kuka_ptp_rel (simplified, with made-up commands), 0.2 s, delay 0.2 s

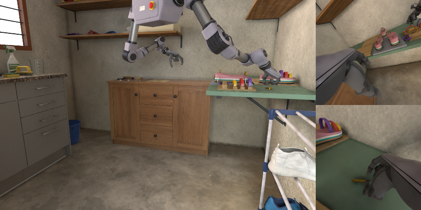R joints -9 36 86 12 -43 72, 451 -540 886, 28 24 -93, 58 -81 -4, 6, tips 16 32 108, 22 61 110, 5 43 74, -11 40 66, -27 38 59. L joints -12 13 131 42 -73 -20, 398 192 1003, 10 -26 -96, -80 55 -23, 74, tips 15 -2 125, 25 -91 126, 5 -91 125, -11 -40 66, -27 -38 59. Torso joints 587. Base. Camera -932 -1017 1049, 66 72 -22, 74 -68 0

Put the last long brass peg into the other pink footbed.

R: PTP_REL {A1 1.00, A2 -1.06, A3 -2.63, A4 -0.18, A5 1.67, A6 -1.23}
R: GRIP(5.9)
L: PTP_REL {A1 0.05, A2 -0.09, A3 -0.03, A4 -0.04, A5 -0.04, A6 -0.04}
L: GRIP(74.2)
